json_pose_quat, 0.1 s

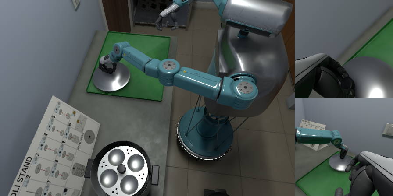R 400 -153 258, -10 54 -84, 98 18 0, 29, tips 17 17 107, 16 77 108, 6 44 74. L 709 -1 75, 0 0 -100, -100 1 0, 28, tips 15 -23 124, 21 -66 126, 4 -67 125. Base. Camera 357 701 989, 10 -51 -86, -99 -15 -2
{"right": {"position": [0.400, -0.153, 0.258], "rotation": [0.219, -0.615, -0.735, -0.182], "gripper": 0.029, "thumb": [0.017, 0.017, 0.107], "index": [0.016, 0.077, 0.108], "middle": [0.006, 0.044, 0.074]}, "left": {"position": [0.709, -0.001, 0.075], "rotation": [0.001, -0.704, 0.710, 0.001], "gripper": 0.028, "thumb": [0.015, -0.023, 0.124], "index": [0.021, -0.066, 0.126], "middle": [0.004, -0.067, 0.125]}, "base": [0.000, 0.000, 0.000]}

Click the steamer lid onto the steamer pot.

{"right": {"position": [0.399, -0.153, 0.259], "thumb": [0.016, 0.017, 0.107], "middle": [0.006, 0.044, 0.073]}, "left": {"position": [0.705, 0.010, 0.108], "rotation": [0.001, -0.701, 0.713, 0.001], "gripper": 0.013, "thumb": [0.018, -0.049, 0.116], "index": [0.020, -0.048, 0.120], "middle": [0.005, -0.058, 0.122]}}
